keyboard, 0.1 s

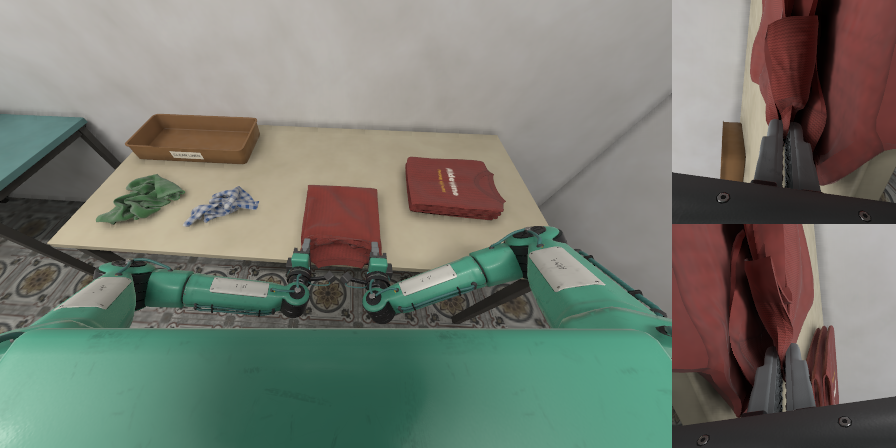R 126 646 360, 7 24 97, 1 -97 24, 4. L -96 648 374, 6 26 96, -3 97 -25, 4. Base. Head 0 55. Camera 1485, 0 82 57, 100 0 0

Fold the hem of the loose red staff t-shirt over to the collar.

R> r2 z31 L> r2 z32
